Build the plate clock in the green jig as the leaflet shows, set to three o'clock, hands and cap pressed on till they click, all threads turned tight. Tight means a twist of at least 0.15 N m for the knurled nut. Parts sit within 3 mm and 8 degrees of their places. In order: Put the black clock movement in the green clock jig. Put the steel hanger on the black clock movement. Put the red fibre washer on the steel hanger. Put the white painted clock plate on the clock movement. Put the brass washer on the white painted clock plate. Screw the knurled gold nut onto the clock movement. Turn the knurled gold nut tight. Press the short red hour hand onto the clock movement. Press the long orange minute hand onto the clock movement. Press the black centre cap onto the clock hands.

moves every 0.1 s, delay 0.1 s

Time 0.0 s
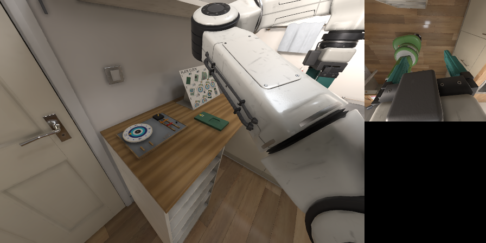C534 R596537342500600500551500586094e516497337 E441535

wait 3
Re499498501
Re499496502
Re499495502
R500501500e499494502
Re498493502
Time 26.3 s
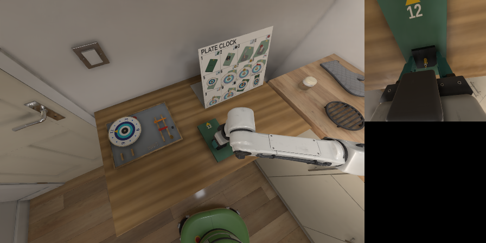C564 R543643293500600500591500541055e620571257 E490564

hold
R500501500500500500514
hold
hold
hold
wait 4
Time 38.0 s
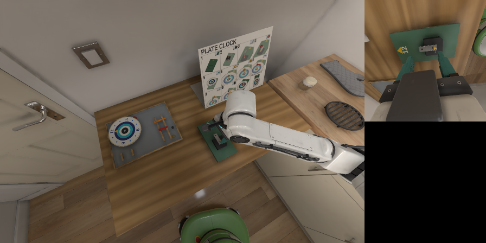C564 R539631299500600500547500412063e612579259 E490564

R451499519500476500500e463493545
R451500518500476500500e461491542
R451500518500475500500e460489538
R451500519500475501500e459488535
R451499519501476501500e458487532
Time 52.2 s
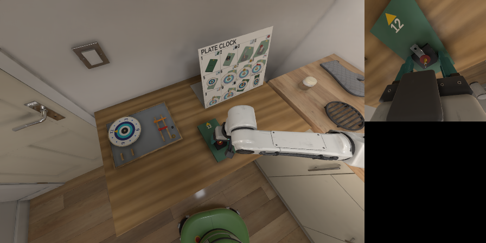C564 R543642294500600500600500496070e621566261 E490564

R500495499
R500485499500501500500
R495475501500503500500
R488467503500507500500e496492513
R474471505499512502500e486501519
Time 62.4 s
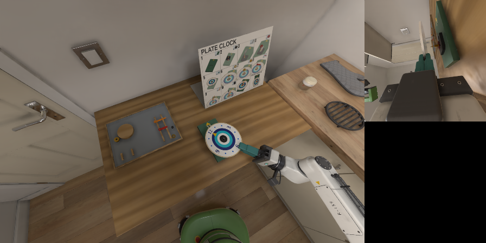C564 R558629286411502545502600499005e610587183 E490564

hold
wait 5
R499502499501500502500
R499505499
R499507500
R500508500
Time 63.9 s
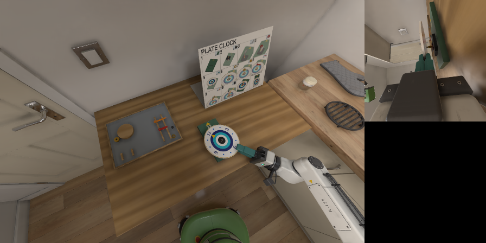C564 R558634285411502545502600499005e608590185 E490564

R500504500498500496500
R500504500498500496500
R500503500498500496500
hold
hold
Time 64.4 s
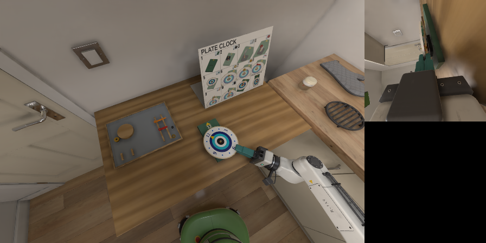C564 R558637286411510545509600495005e611587185 E490564

hold
R500499500500500500531
hold
hold
hold
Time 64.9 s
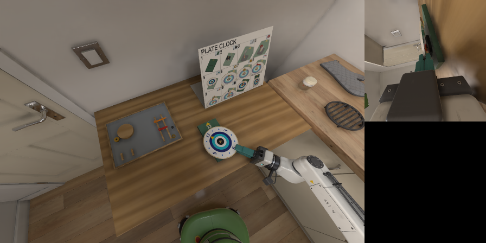C564 R558637286411512545511599494009e611587185 E490564

hold
hold
R501500499
R506501496
R512500493
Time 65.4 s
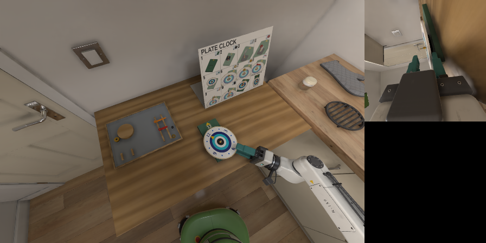C564 R558637286411511545510599495035e611587185 E490564

R516496492
R515489493
R510477496498500496500
R504468498496500491500e525465491
R499471500492500483500
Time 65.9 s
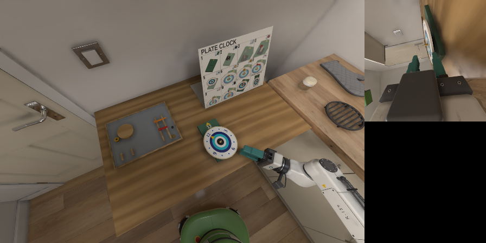C564 R564634283412512545511599494036e614582181 E490564

R495481502489500478500
R492490504490500481500
R491497504493500486500
R492501504495500489500
R493502504495500490500
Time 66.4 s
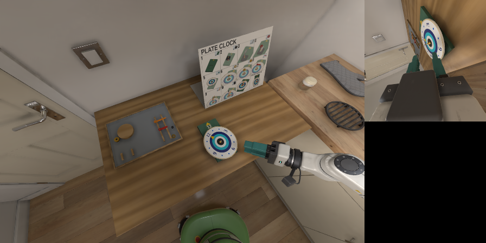C564 R562624283420545540540589479036e634554190 E490564

R493502503495500490500e516467538
R491501503495500489500e507487522
R490501503495500489500e496516501
R491502505494501488500e491532492
R493503506494501487500
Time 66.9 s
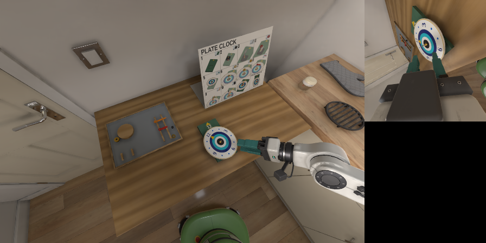C564 R557625285431565533558576471036e640545203 E490564

R491504506493500484500
R486504507490500479500
R483504509487501474500
R482503510487501472500e486524581
R483503509487500473500e479516590
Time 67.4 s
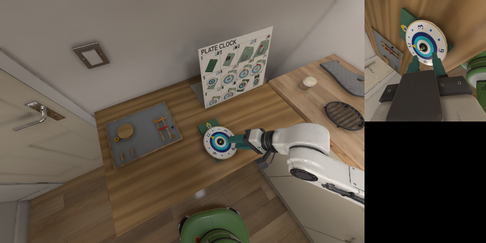C564 R552627288453585523576552462036e636560218 E490564

R484504508487500474500
R486506507489500478500
R490510504493500485500
R496511501497500492500
R499507500
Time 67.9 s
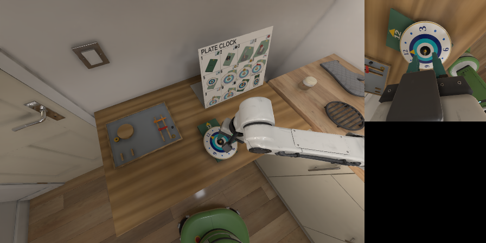C564 R544630293497600502589503454036e624565257 E490564

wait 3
R500500500
hold
hold
R500505500499500500534
R500510500
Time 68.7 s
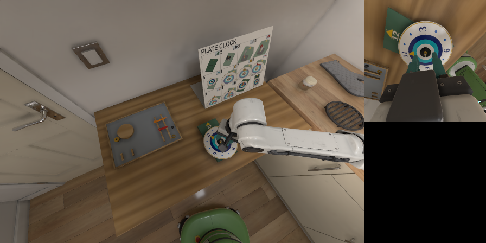C564 R543632293500600501589501455036e622566259 E490564

R500512500
R500511500
R500511499
R500509499
R500507500
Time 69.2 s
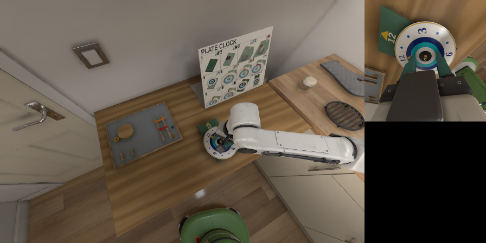C564 R543638293500600500589500454057e621569258 E490564

R500506500
R500504500500505500500
R500501500500512500500
R500501500500520500500
R500501500500526500500e495516487
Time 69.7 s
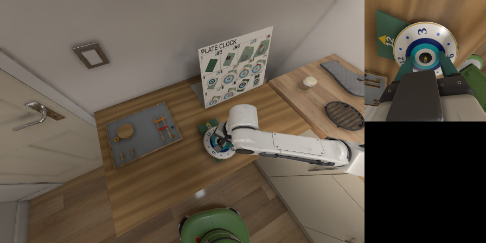C564 R543640293500600500583500445070e620571256 E490564

R500501500500528500500
R500501499500527500500
R500501500500521500500
R500501500500513500500
R500501500501506500500
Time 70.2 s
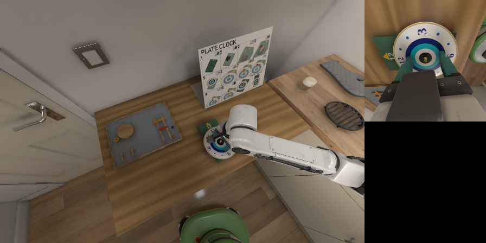C564 R543640293500600500552500415070e617580250 E490564

hold
R500498500500501500500
R500496500
R499496500
hold
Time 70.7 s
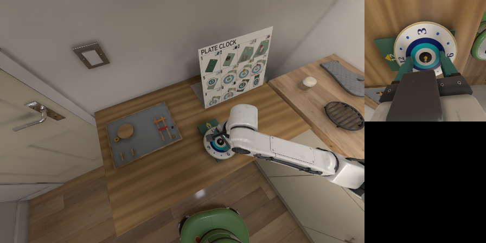C564 R543639293500600500549500413070e617581249 E490564

R500499500
hold
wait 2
R500490500500500500460
R498481500500500500460e502494507
R487475502500500500460e495497517
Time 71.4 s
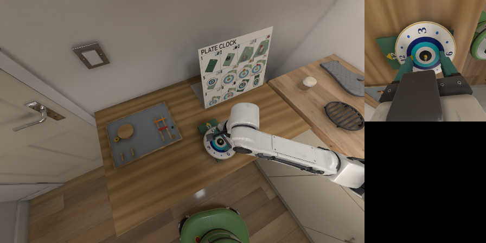C564 R543636293500600500549500413070e617581249 E490564

R474476505500500500460e483503526
R461485509500501500466e470509533
R453495511e461512536
R449500511500501500500e456513535
R448500511e454511533
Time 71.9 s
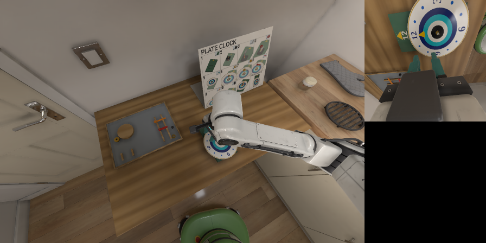C564 R525628297500600500548500412027e606583263 E490564

R447499511500501500500e453507531
R448500512e453504528
R449501511500501501500e455501524
R453504510e459500520
R466513508501501501500e470502511
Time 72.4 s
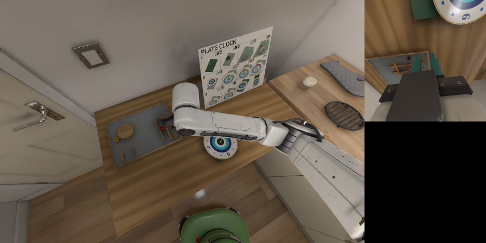C564 R498629303500600499547499412025e581586279 E490564

R480522505e483505502
R492524502
R498520501
R501511500
hold
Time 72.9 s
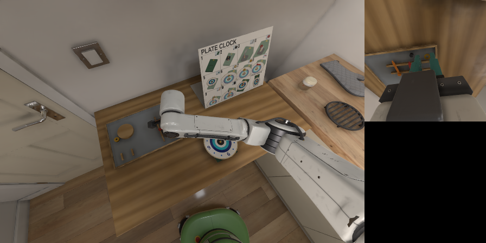C564 R490639305500600500546500411025e572588281 E490564

R500500500
hold
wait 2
R497504496
R493509493
R493514493
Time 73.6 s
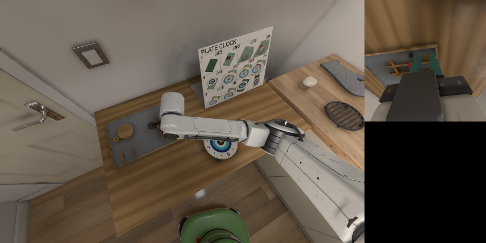C564 R489640304499600500546501411025e572589280 E490564

R496516496
R499513499e498501499
R500508500
R500504500500500500500
hold
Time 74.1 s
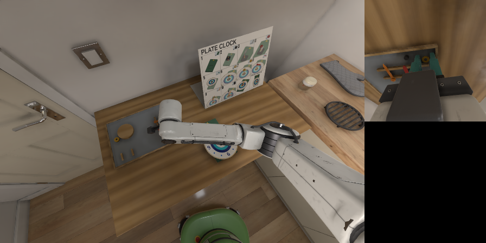C564 R488647303500600500546501411025e570591279 E490564

hold
R500500500500500500475
hold
hold
hold
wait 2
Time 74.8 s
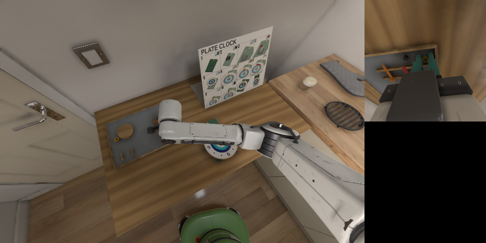C564 R488647303500600500546500411018e570591279 E490564

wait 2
R500491500
R500479500
R501465500e501491509
R506458499e504488511
R522465496e519492502
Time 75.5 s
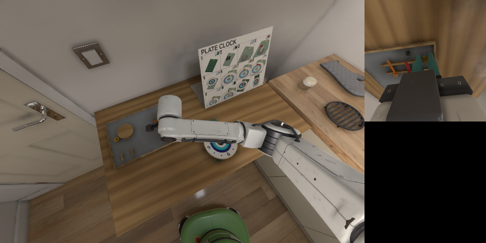C564 R488641303500600500546500411017e570589281 E490564

R539479493e534497490
R550491492e544500480
R553498491e546499475
R554501491e547497472
R554500491e546494470
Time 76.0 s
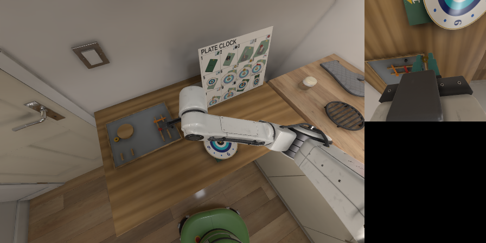C564 R508628300499600501546501411017e588587275 E490564

R554500491e546491467
R554501491e544488465
R550501492e540486466
R544502493e533487469
R529506495
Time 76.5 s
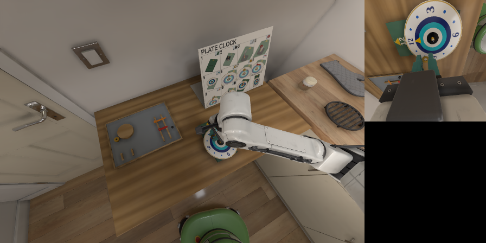C564 R535628295499600501546501411017e611582257 E490564

R516510497
R506508499
R502503500
hold
hold
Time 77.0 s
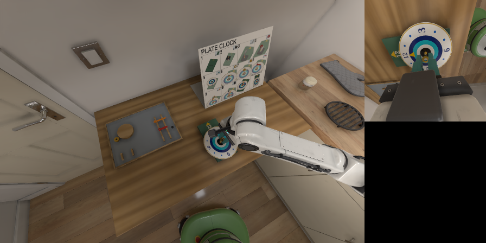C564 R544631294500600500546500411017e617580250 E490564

hold
R499503500
R500505500
R500507500
R500508500
R500508500
R500508500
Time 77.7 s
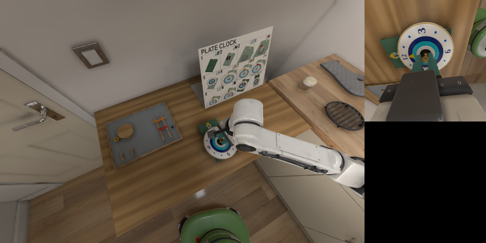C564 R544634294500600500546500411017e617581249 E490564

R500508500
R500508500
R500508500
R500508499
hold
